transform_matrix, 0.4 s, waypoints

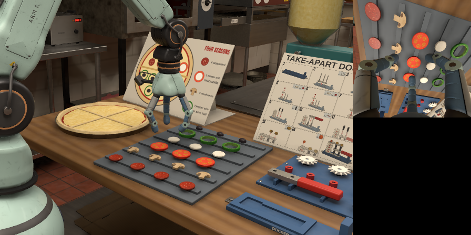R 406 -81 103, 1 0 -100, 98 -21 1, 64, tips 0 -41 146, 34 20 147, -34 20 147. Base. Camera -391 -812 500, 71 62 -33, 67 -74 3
matrix: 0.205 0.979 0.010 0.406 0.979 -0.205 -0.005 -0.081 -0.003 0.010 -1.000 0.103; gripper: 0.064; thumb: 0.000 -0.041 0.146; index: 0.034 0.020 0.147; middle: -0.034 0.020 0.147
base: 0.000 0.000 0.000

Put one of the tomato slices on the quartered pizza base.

matrix: -0.059 0.998 0.005 0.420 0.998 0.059 0.004 -0.036 0.004 0.005 -1.000 0.051; gripper: 0.065; thumb: 0.000 -0.040 0.147; index: 0.035 0.020 0.147; middle: -0.035 0.020 0.147
